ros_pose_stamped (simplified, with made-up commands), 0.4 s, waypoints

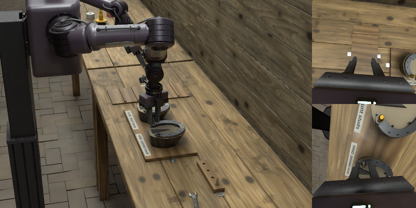R 402 -93 98, 0 -1 -100, 93 37 0, 26. L 459 348 169, 43 -1 -91, 0 -100 1, 44. Camera -25 -1727 1029, 23 86 -45, 97 -25 2
right_pose: {position: {x: 0.4019, y: -0.0931, z: 0.0979}, orientation: {x: 0.559, y: 0.829, z: -0.004, w: 0.002}}
right_gripper: {position: 0.0259}
left_pose: {position: {x: 0.4586, y: 0.3484, z: 0.1688}, orientation: {x: 0.976, y: 0.001, z: 0.218, w: 0.003}}
left_gripper: {position: 0.0437}

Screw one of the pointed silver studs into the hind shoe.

right_pose: {position: {x: 0.4013, y: -0.0934, z: 0.0978}, orientation: {x: 0.351, y: 0.936, z: -0.004, w: 0.002}}
left_pose: {position: {x: 0.4588, y: 0.3483, z: 0.1691}, orientation: {x: 0.976, y: 0.001, z: 0.218, w: 0.003}}
